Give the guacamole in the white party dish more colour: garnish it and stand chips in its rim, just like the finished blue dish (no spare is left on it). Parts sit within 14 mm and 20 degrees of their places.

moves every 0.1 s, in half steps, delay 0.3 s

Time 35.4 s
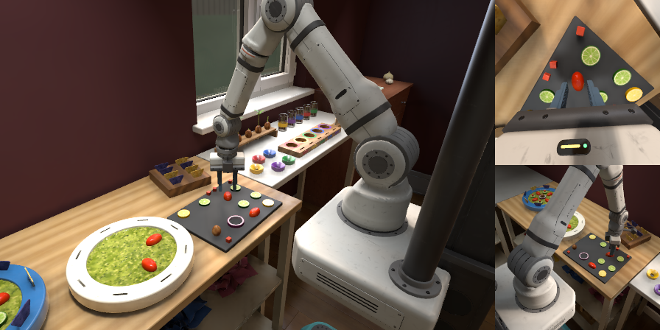C527 R487642481500600500599500511036e523503453

R500516500
R500508500
hold
R500500500
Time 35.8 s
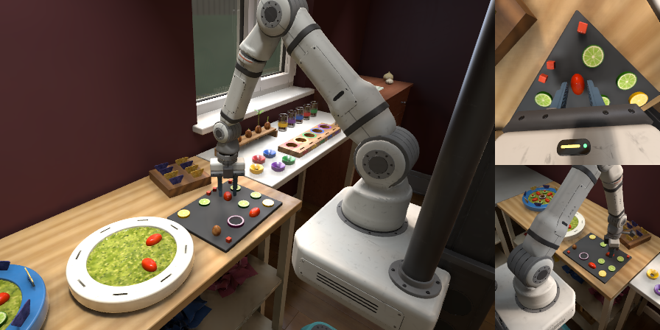C527 R487647480500600500599500513036e521506455

hold
hold
R500500500500498500490
hold
R500500500500500500500
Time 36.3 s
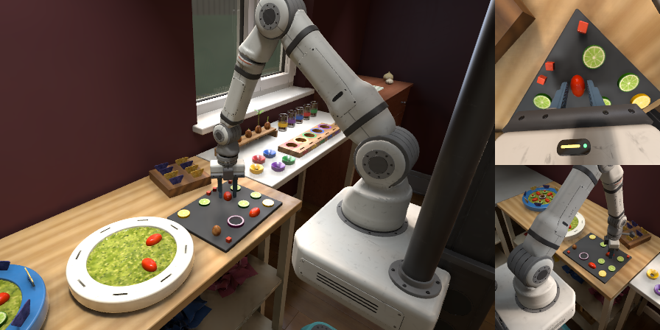C527 R487648480500600500599500513036e520507455

hold
hold
hold
R500494500
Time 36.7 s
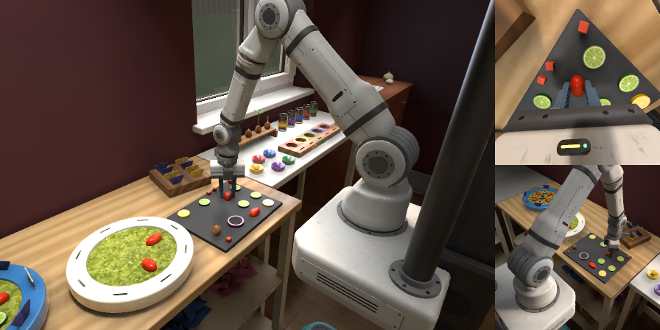C527 R487648480500600500599500513028e520507455

R500482500500498500500
R493470490500494500500
R481460479500490500500
R463458461500484500500
R443464441500478500500
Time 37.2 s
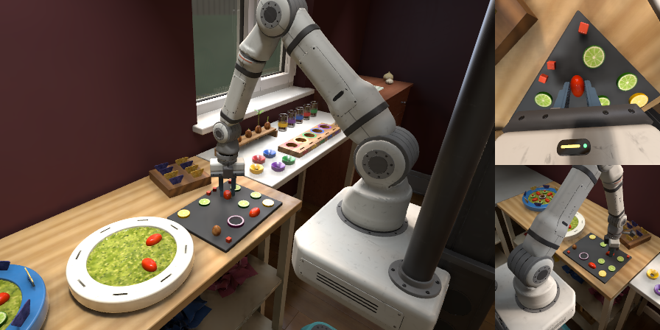C527 R487646480500600500599500514027e521506454

R428472427500476500500
R423482422500476500500
R424488420500476500500
R424494420500476500500
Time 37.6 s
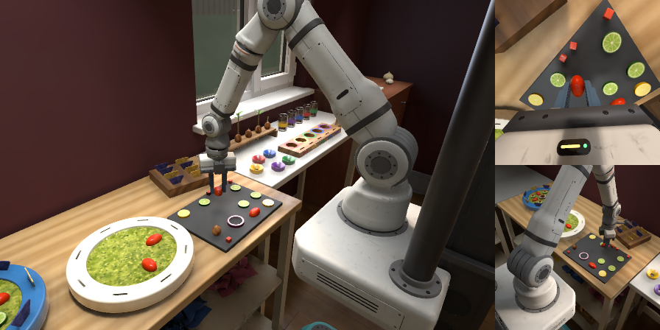C527 R475637468500600500596500529027e520501444

R423496419499474501500
R423496419497474500500
R423494422499476501500
R423494422500476500500
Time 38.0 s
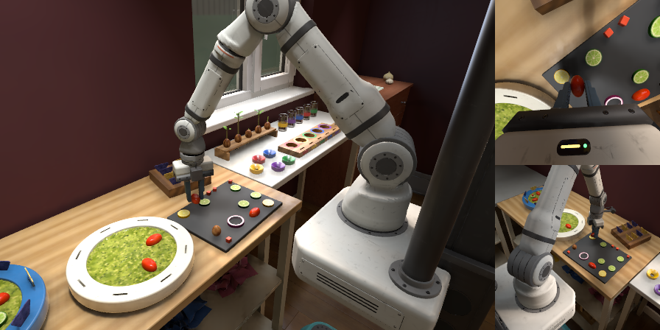C527 R461636454500600501590499543027e514502436

R424496420500476500500
R424496420499476501500
R423498422499476501500
R421498420499474501500
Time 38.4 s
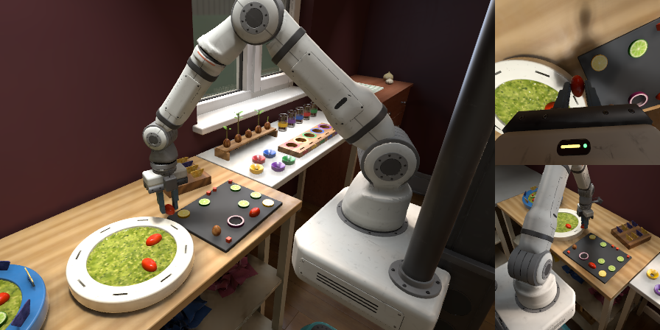C527 R443635435501600501580499560027e505508423

R428502425500476500500
R440504436500480500500
R456506454499486501500
R471510472499490501500
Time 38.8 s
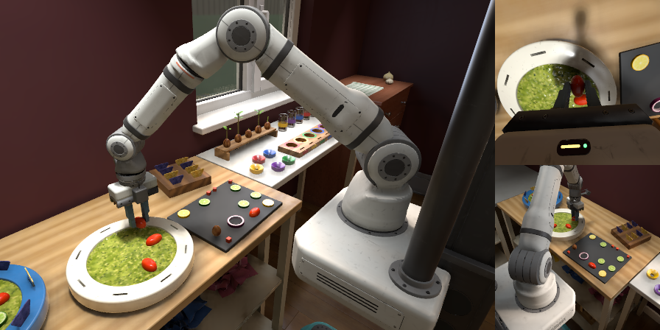C527 R427634419500600500568499574027e498516414

R486510486
R494506494
R499500499
hold
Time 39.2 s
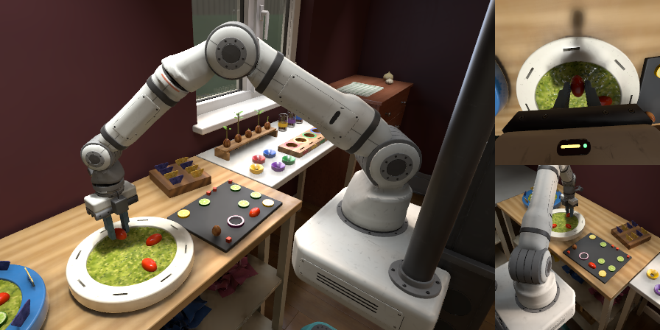C527 R421636412500600500562500579027e494522411

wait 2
R499514501
R499526501
R500526500
R500516500
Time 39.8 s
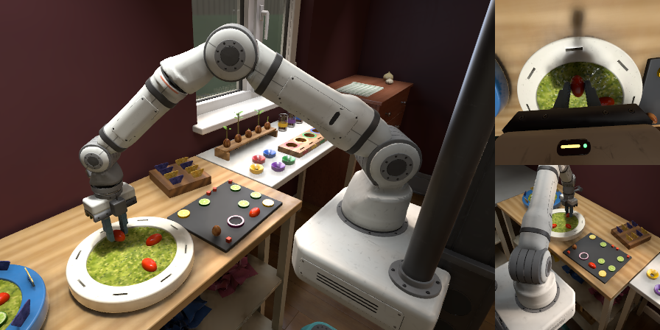C527 R420636411500600500562500579027e494522411

hold
hold
hold
hold
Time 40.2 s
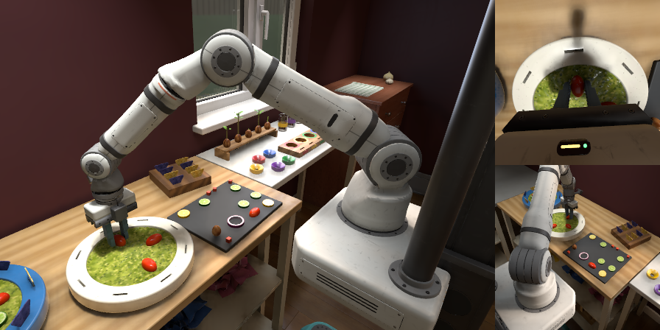C527 R420641411500600500562500579027e492525411

R501500501500500500509
hold
R500500500
hold
R501490499
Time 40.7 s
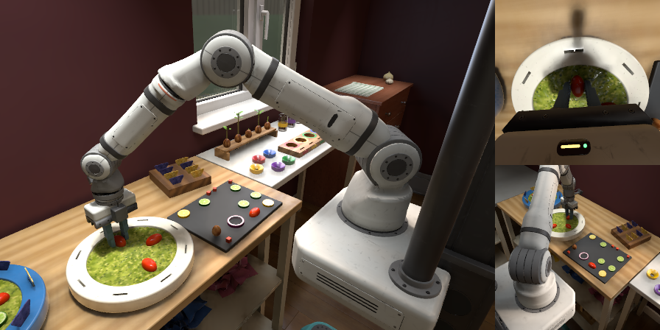C527 R420641412500600500562500579027e493525411

R500474500
R509464506500494500500
R524470512500486503500
R543478522499476504500
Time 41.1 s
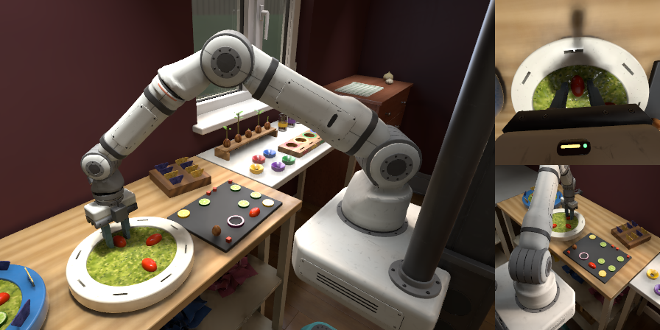C527 R420641412500600500562500579036e493524411

R561486532499466504500
R573490537499462504500
R578494540500462506500
R578498540500462506500
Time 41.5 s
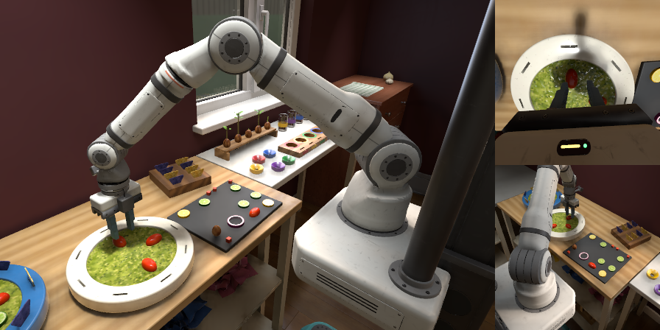C527 R426634415498600499551502586036e499514413

R577500539500460506500
R575500540499460504500
R577500539499460504500
R577500539499460504500
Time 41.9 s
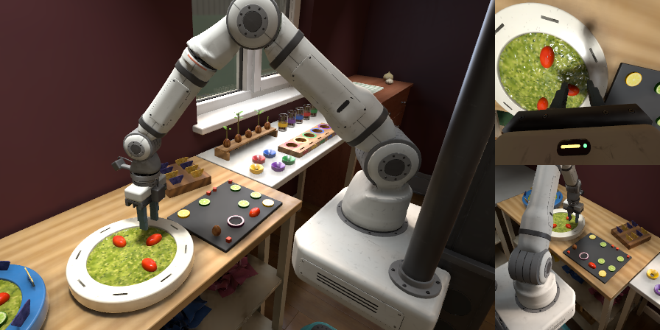C527 R442634423494600498525503597036e508505418

R577500539500460506500
R575500540500462506500
R577500539499462504500
R577502539499460504500
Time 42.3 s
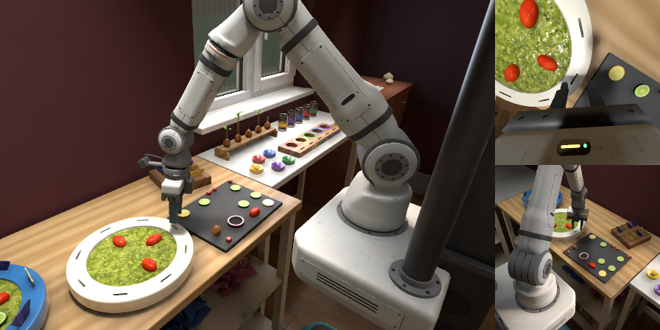C527 R456634430492600496500505600036e514500423

R577502539500460506500
R577502539500460506500
R577500539499460504500
R577502539499460504500
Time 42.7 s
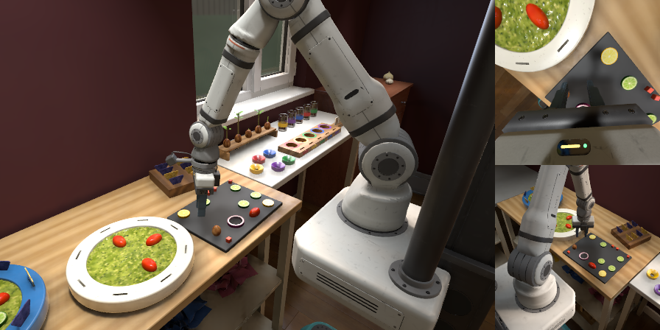C527 R474634439489599492469504595036e523494431

R577504539500460506500
R578506537500458506500
R578510537499458504500
R570516534499462504500
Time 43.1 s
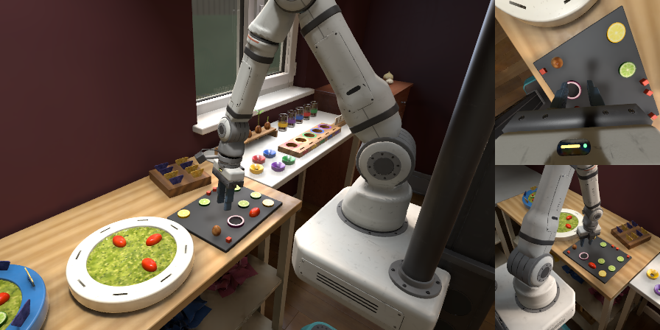C527 R490635448488599488444503583036e530491438

R557522528499468504500
R540522519500476503500
R523522511501484501500
R510516504501490501500
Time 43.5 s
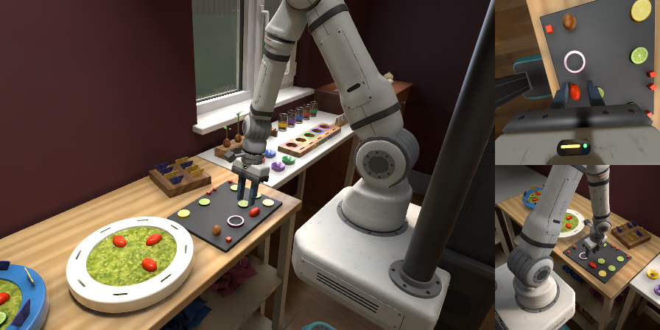C527 R504637455488598484425501566036e535491445

hold
hold
hold
R499510496500498500500
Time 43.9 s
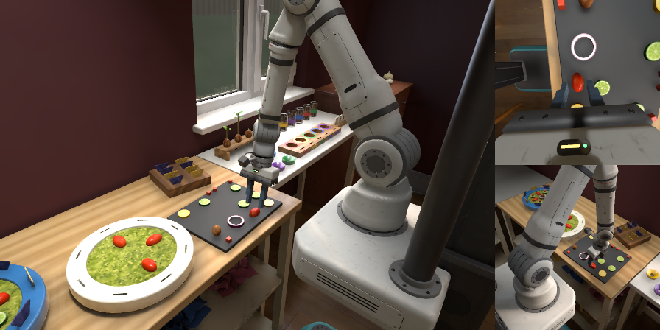C527 R510641457488598483417500555036e535494451

R499522496
R499528496
R499526499
R500520500
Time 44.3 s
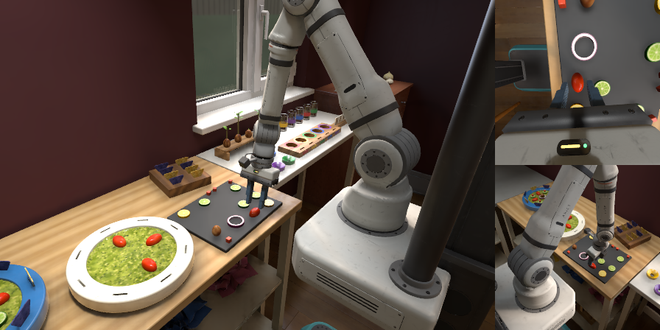C527 R510642457488598483416500555036e533496452

R500514500
hold
hold
hold
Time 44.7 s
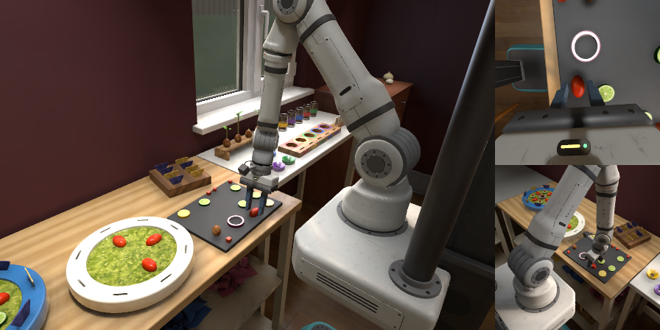C527 R509647457489598483416500555036e530499455

R500500500500500500490
hold
hold
hold
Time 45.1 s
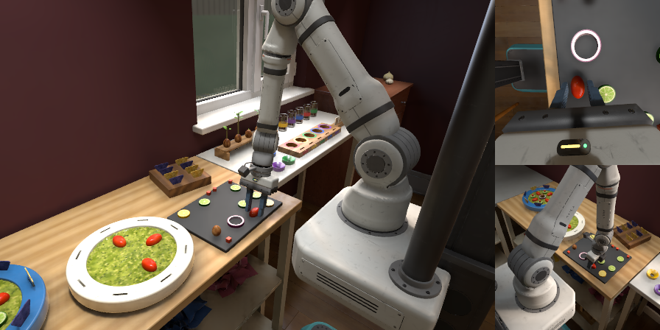C527 R509648457489598483416500555036e530499455

R500492500
R500482500
R493468493
R481456485
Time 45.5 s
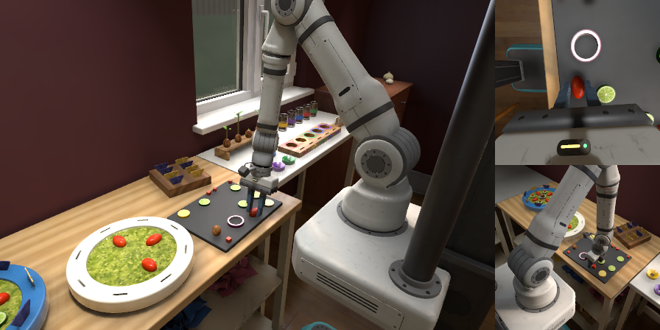C527 R509648457489598483416500555027e530499455

R459452468500502500500
R436456449
R417466436500502500500
R411478430500502500500
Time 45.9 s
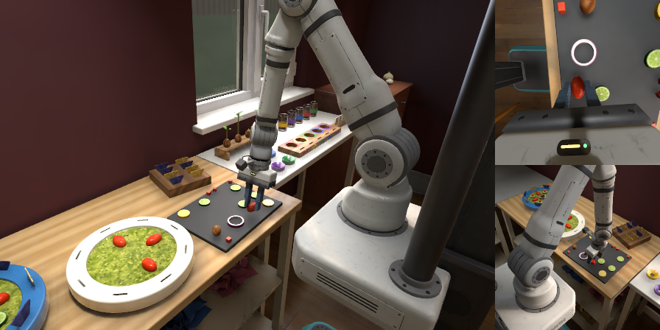C527 R505639453488598483417500555027e533493447

R410488429500504500500
R410496429
R409498430
R409498430497502500500
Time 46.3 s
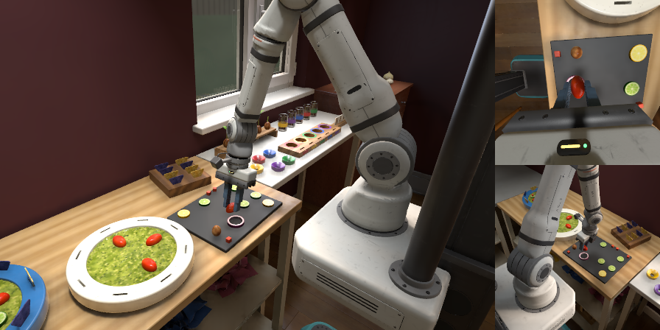C527 R487634439488598484417500556027e528492434

R409498428499504501500
R409498428499504501500
R409498428
R409498430500502500500
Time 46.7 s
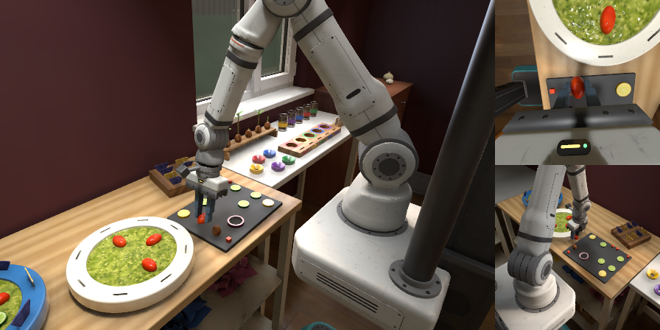C527 R468634424488598483418500558027e519495424

R409500430500504500500
R407500429
R407500429499502501500
R409500428499502501500
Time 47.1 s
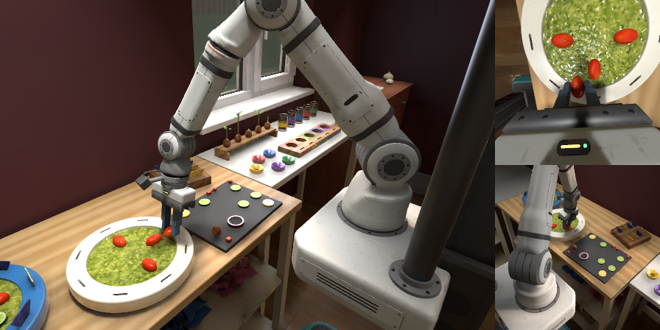C527 R449633409488598484420500559027e511501415

R417504433
R430506443499502501500
R447510460
R466510475
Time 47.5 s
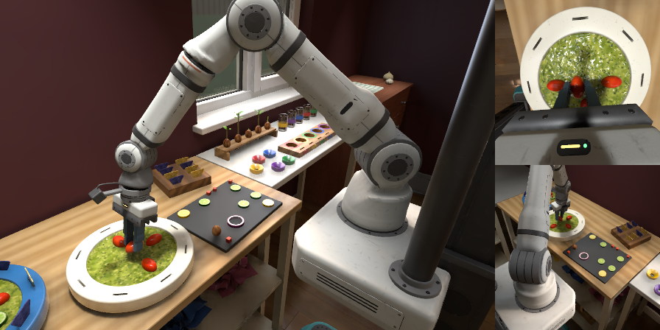C527 R431634395488598484420500561027e503510407

R483510486
hold
hold
hold
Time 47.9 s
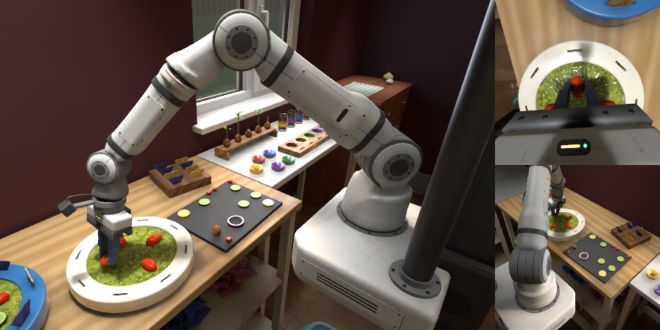C527 R422636388488598483421500561027e498516403

hold
R500514500
R500526497
R500526497
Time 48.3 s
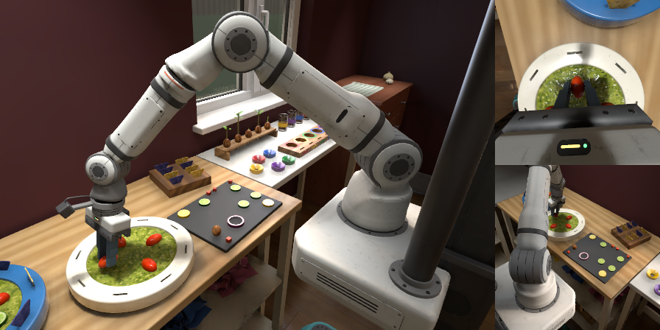C527 R422636388487598483421500561027e498516403

R500516500
hold
hold
R500500500
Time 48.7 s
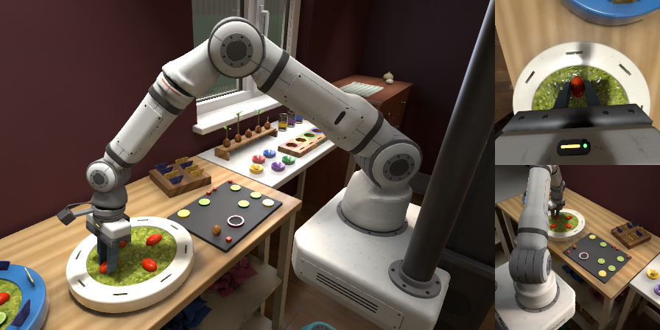C527 R422640388487598483421500561027e497518403

hold
R500500500500500500519
hold
hold
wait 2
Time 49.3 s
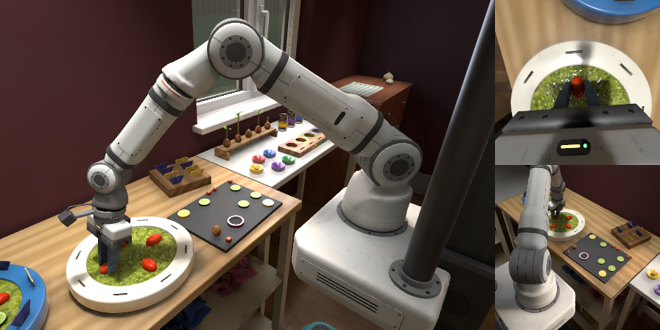C527 R422641388487598483421500561027e496519403

hold
R501496499
R501482499
R503466503500502500500
R512464522501506499500
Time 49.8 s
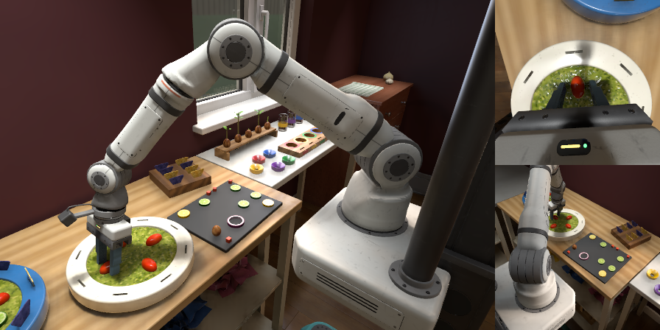C527 R422641388487598483421500561046e496519403

R523472545503512497500
R538484567503518494500
R546490584503520494500
R554496594504522493500
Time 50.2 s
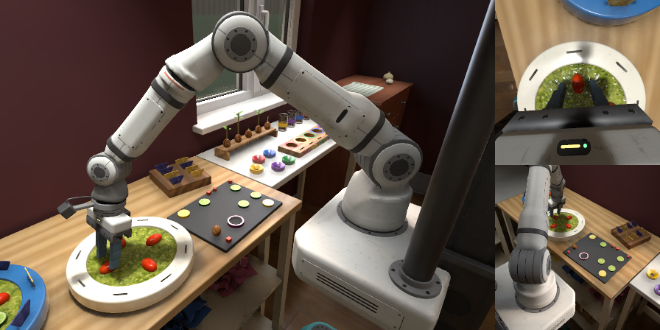C527 R423636390487598484422500563046e499515404

R554498597506524494500
R554500594506524494500
R554502594504522493500
R554502594504522493500
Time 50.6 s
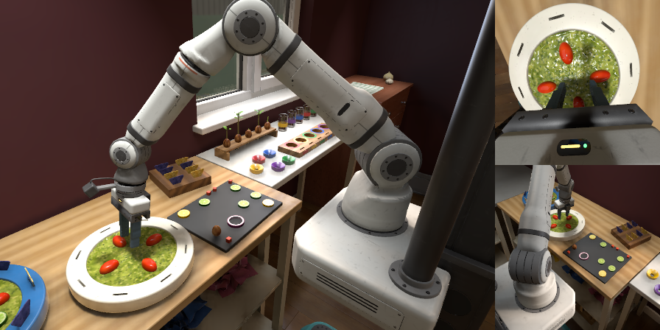C527 R434633409489599488433502575046e505508414

R554502594504522493500
R552502593504524493500
R554502594504522493500
R554504594506522494500
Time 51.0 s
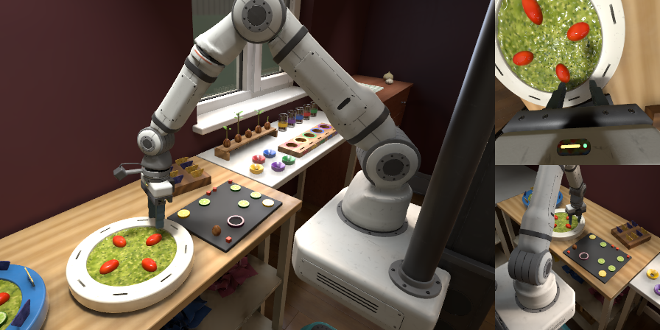C527 R445634428492599492447502584046e509504424

R554504594506522494500
R552508593504524493500
R551514591503524494500
R543522579504520496500
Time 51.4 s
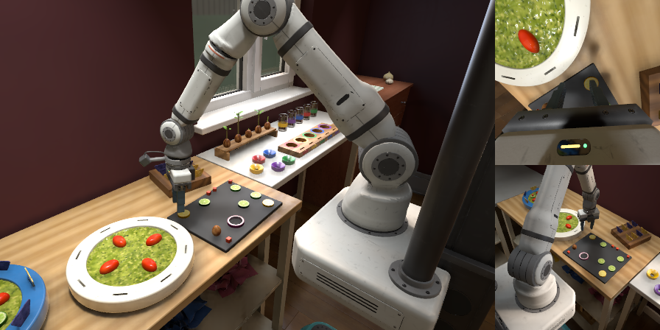C527 R456635448495600496461501592046e513503434

R535524559504516496500
R522526535503510497500
R510522518503506497500
R504514507501504499500
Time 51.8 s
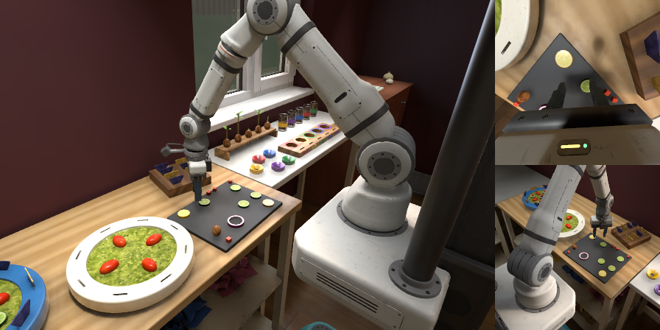C527 R466638466498600499476501597046e515505443

hold
R500500500500500500500
hold
hold
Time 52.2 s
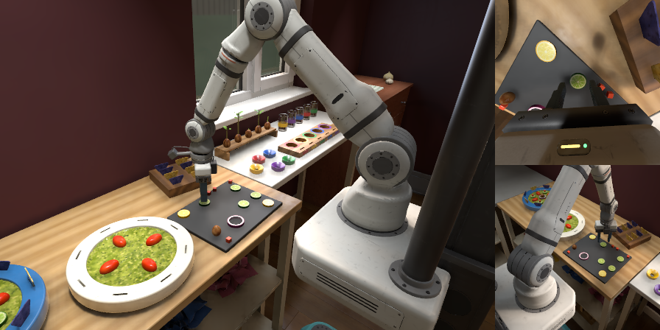C527 R468642469500600500480500598046e514507445

R501508501
R503518503
R501524501
R500524500
R500518500
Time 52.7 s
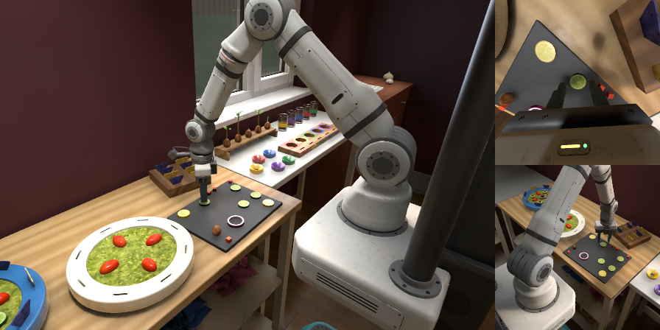C527 R468642470500600500480500598046e514507445

R500510500
R500504500
hold
hold
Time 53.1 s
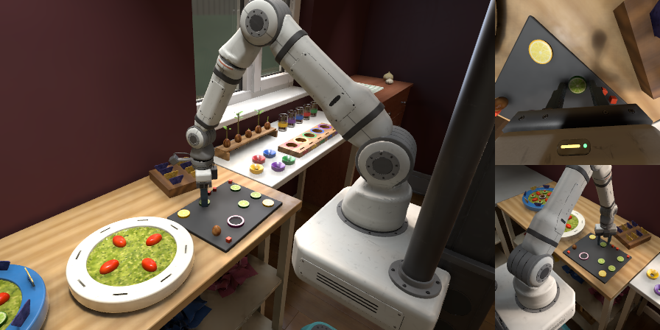C527 R468647470500600500480500598046e512510447

hold
R501500499500500500490
hold
hold
hold
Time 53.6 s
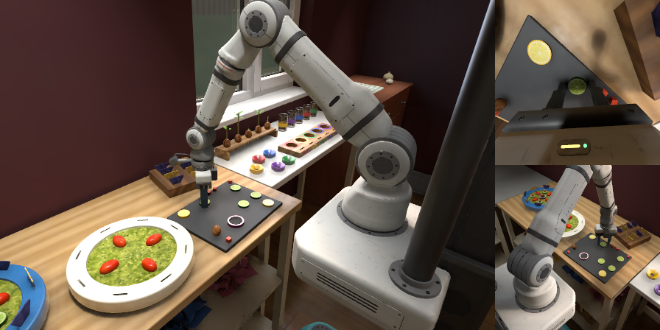C527 R468648470500600500480500598046e511510447

R500494500
R500484500
R494470494
R487456485
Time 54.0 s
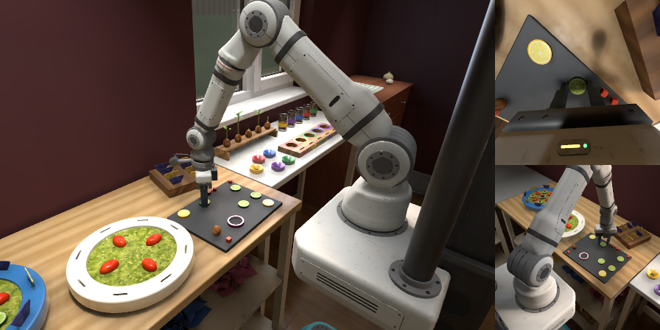C527 R468648470500600500480500598037e512510447

R473452465
R455454443
R444464426
R440476419
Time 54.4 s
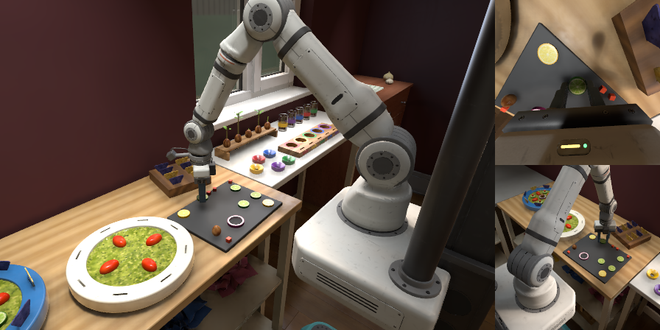C527 R465640466500600500480500598037e514506442

R438486417
R437494416
R435496415
R437498416
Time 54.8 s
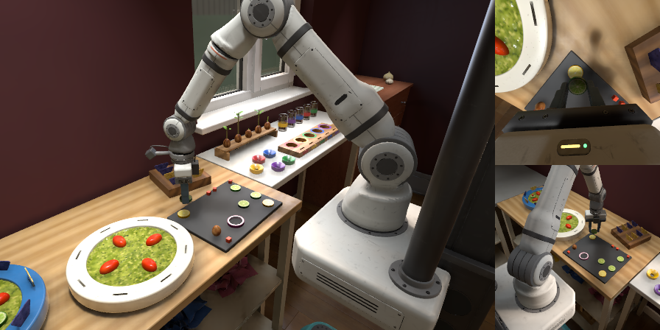C527 R453634450500600500480500598037e510505432

R435498417
R435498417
R437498416
R437498416
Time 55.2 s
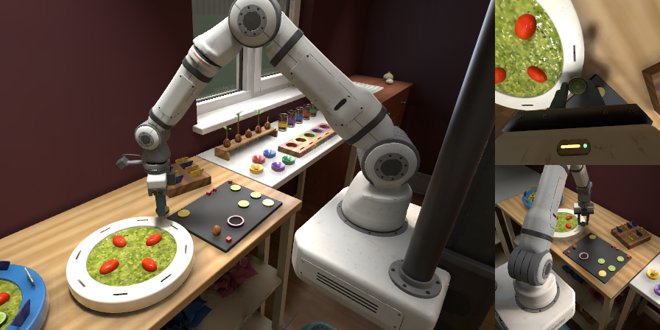C527 R440633432500600500480500598037e504509422

R435498417
R435502417
R441504423
R450506434
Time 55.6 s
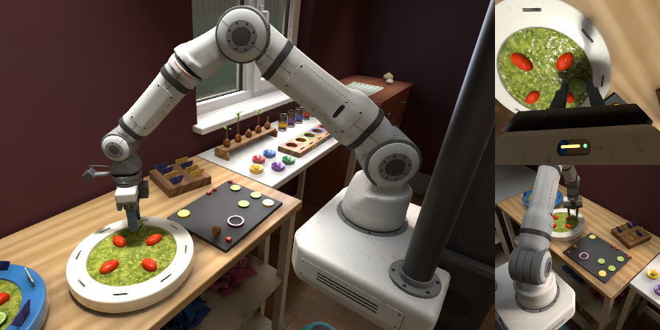C527 R426633415500600500480500598037e498516412

R464508451
R477510469
R487508485
R494504494500500500500
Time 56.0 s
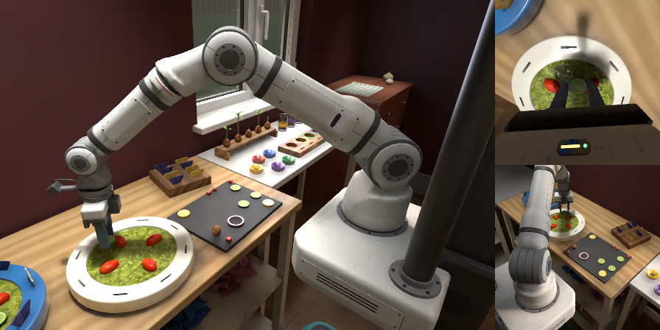C527 R416634402500600500481500598037e494523406

hold
hold
hold
R501508501
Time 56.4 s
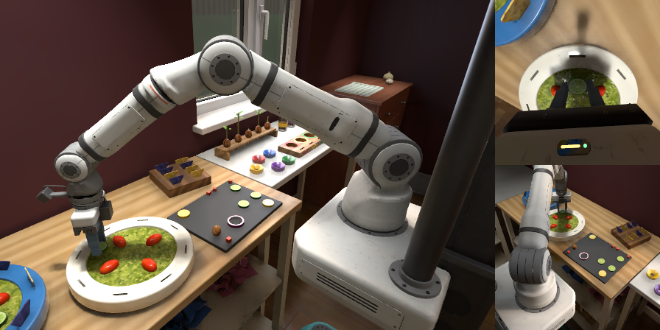C527 R414635399500600500481500598037e492527404

R503518503
R503526503
R501522501
R500516500
R500510500
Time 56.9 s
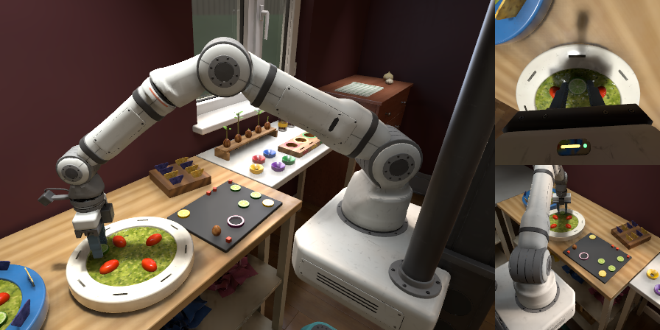C527 R414639399500600500480500598037e491528404

hold
hold
hold
R501500499500500500509
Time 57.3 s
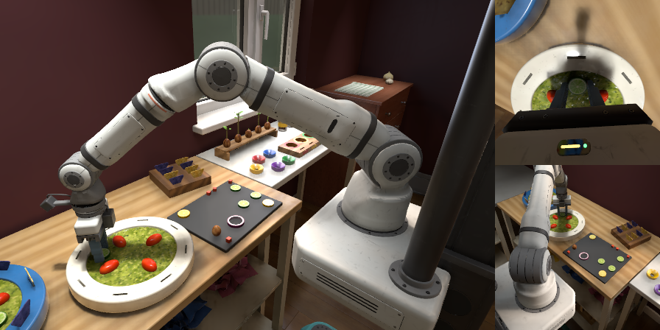C527 R414641399500600500480500598037e490530404

hold
R500500500
hold
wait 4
R500492500
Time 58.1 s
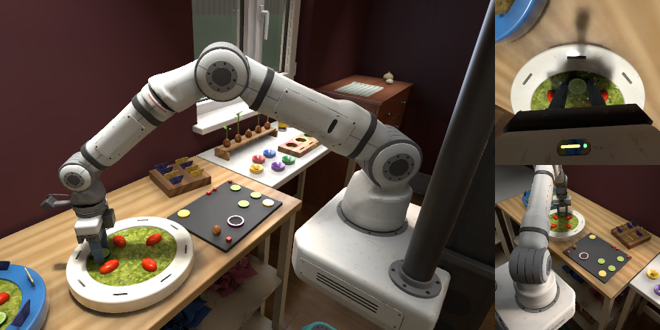C527 R414641399500600500480500598043e490530404

R500476500
R510464507
R527466521
R549476542
